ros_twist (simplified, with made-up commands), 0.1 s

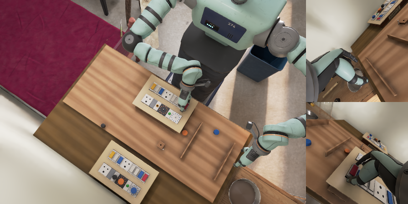R 423 53 82, 0 24 -97, 100 1 0, 27, tips 13 12 105, 12 65 105, 5 38 53. L 512 351 170, 0 0 -100, -100 1 0, 36, tips 13 -6 104, 13 -73 105, 5 -37 63. Base. Camera 708 57 1107, -20 -13 -97, -55 83 0

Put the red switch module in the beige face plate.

right_twist: {linear: {x: 0.000, y: 0.000, z: 0.000}, angular: {x: 0.00, y: 0.00, z: 0.00}}
right_gripper: {position: 0.028}
right_thumb: {thumb_x: 0.000, thumb_y: -0.018, thumb_z: 0.000}
right_index: {index_x: 0.000, index_y: 0.010, index_z: -0.004}
right_middle: {middle_x: 0.000, middle_y: 0.000, middle_z: 0.000}
left_twist: {linear: {x: 0.000, y: 0.000, z: 0.000}, angular: {x: 0.00, y: 0.00, z: 0.00}}
left_gripper: {position: 0.036}
left_thumb: {thumb_x: 0.000, thumb_y: 0.000, thumb_z: 0.000}
left_index: {index_x: 0.000, index_y: 0.000, index_z: 0.000}
left_middle: {middle_x: 0.000, middle_y: 0.000, middle_z: 0.000}
cmd_vel: {linear: {x: 0.000, y: 0.000}, angular: {z: 0.00}}
